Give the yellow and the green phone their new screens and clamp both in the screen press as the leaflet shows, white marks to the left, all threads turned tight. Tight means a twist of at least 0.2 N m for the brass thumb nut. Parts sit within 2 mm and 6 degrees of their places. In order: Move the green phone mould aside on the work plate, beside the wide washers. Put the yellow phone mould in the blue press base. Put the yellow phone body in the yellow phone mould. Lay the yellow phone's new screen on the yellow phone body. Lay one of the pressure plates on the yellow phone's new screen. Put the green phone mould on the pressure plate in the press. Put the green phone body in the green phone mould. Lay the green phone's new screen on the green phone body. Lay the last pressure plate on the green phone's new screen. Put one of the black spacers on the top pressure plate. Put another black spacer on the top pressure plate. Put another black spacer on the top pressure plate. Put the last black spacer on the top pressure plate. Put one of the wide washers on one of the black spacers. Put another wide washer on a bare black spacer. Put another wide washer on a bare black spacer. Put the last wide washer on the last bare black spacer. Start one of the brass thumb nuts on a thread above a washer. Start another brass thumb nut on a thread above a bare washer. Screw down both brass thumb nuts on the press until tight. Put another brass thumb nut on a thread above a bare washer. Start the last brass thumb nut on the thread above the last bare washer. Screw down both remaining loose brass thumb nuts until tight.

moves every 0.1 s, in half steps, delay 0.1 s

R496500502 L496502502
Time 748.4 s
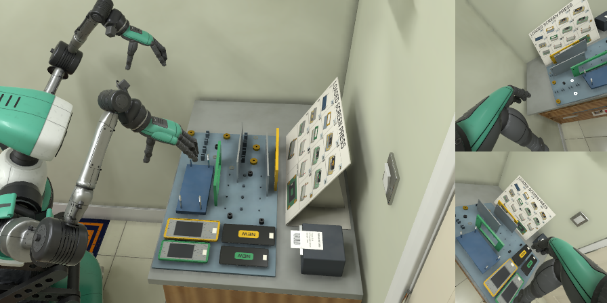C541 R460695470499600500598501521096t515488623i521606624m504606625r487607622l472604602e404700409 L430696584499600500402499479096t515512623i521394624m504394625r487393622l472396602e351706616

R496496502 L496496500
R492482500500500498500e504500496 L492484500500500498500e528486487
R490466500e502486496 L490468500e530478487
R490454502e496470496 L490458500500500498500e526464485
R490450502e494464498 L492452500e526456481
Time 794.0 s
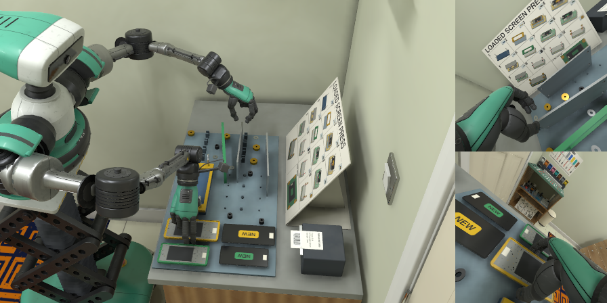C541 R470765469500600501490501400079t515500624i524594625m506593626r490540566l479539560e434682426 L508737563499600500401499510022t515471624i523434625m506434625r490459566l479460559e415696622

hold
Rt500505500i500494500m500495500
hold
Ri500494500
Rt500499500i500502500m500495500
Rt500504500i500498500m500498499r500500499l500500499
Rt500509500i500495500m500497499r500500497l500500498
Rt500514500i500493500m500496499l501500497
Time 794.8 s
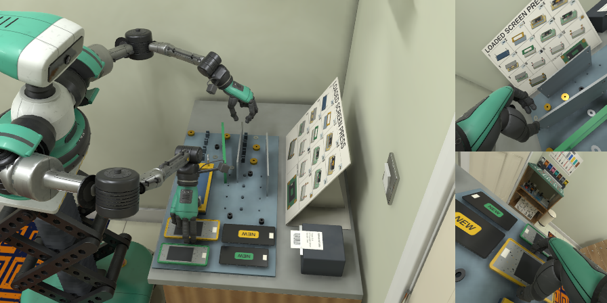C541 R470765469500600501490501400072t515503624i524590625m506588626r490540566l479539560e434682426 L508737563499600500401499510022t515471624i523434625m506434625r490459566l479460559e415696622

R496498500r500500497
R496486500500498500500t501513500i499492500m500493500r500500497l501501497
R496468502500494500500r500500497
R496438508500484500500r500500497l500500498e498468504
R496414518500472500500r500500497l500500498e494452502
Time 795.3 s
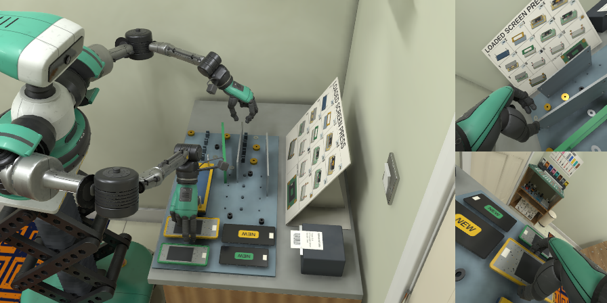C541 R470762469499600501492501400069t515505624i524588625m507588625r490540562l479540556e433680426 L508737563499600500401499510022t515471624i523434625m506434625r490459566l479460559e415696622

R497406536500456500500e492436512
R495416552500444500500r500501497l500501498e493430526
R496434566500436500500e495448528
R498452574500432500500e499470526
R498472578500430500500t500513500r500501499l500501498e503484528
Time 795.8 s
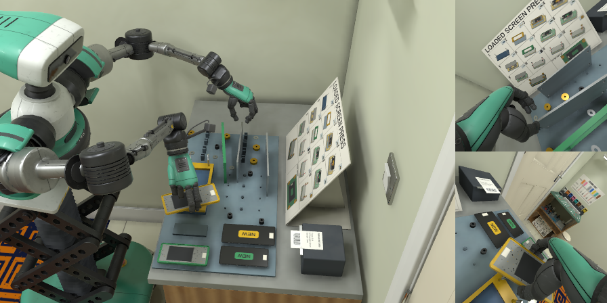C541 R470741480499600501534501406069t515505624i523588625m507588626r490541558l478540553e430664428 L508737563499600500401499510022t515471624i523434625m506434625r490459566l479460559e415696622

R496486578500430500500
R496500578500430500500
R496510578502430500500i500493500r499501499
R496524572502430500500
R496536564502432498500
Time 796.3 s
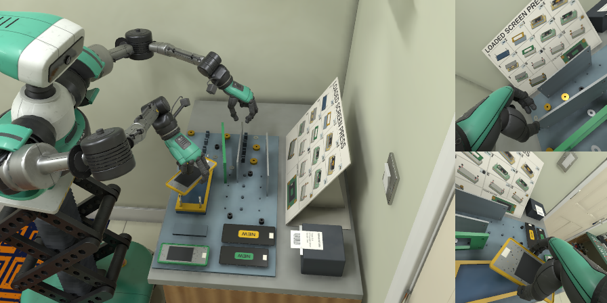C541 R469738502498600500587502452069t515505624i524588625m507588626r490542556l478541551e432662435 L508737563499600500401499510022t515471624i523434625m506434625r490459566l479460559e415696622

R497548548502442498500
R497558530502456500500
R496562514502476500500
R496560504
R498550498502500500500
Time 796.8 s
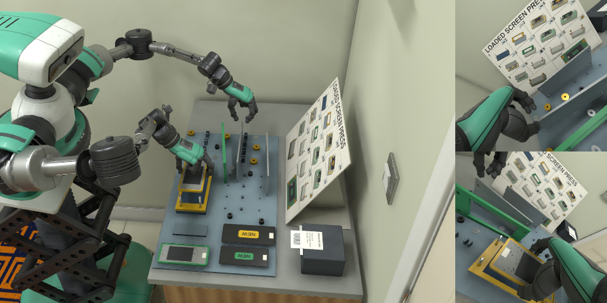C541 R469750512499600500599501489069t515505624i524588625m507588626r490542556l478542551e434668435 L508737563499600500401499510022t515471624i523434625m506434625r490459566l479460559e415696622

R498536498
R496518498
R496506500
hold
hold
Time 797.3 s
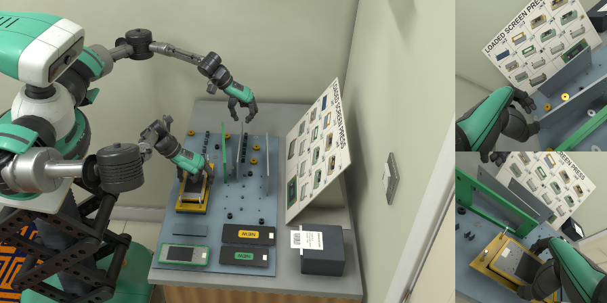C541 R469758512499600501599501489069t515505624i524588625m507588626r490542556l478542551e435672436 L508737563499600500401499510022t515471624i523434625m506434625r490459566l479460559e415696622

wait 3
R498504500496500498500e502502510
R500508500494502498500
R498508500494502500500
R498508500e504522500
Re504524498
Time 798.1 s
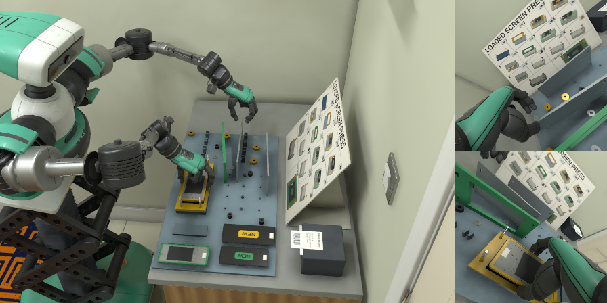C541 R469759512499600497599501488069t515505624i524588625m507588626r490542556l478542551e435672438 L508737563499600500401499510022t515471624i523434625m506434625r490459566l479460559e415696622

hold
hold
hold
Rt501510500i499495500m499495499r500501500
Rt500503500i500498500m500498500
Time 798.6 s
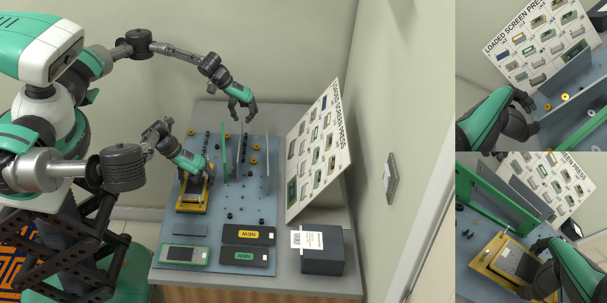C541 R470759512499600497599501488069t515505624i524588625m506588626r490542556l478542551e436674438 L508737563499600500401499510022t515471624i523434625m506434625r490459566l479460559e415696622

Rt500499500i500501500m500501500r500499500
Rt500499500i500501500r500499500
Rt500499500i500502500m500502500
Rt500498500i500503500m500503500
R496498500t500496500i500506500m500505500r500500502l500499501
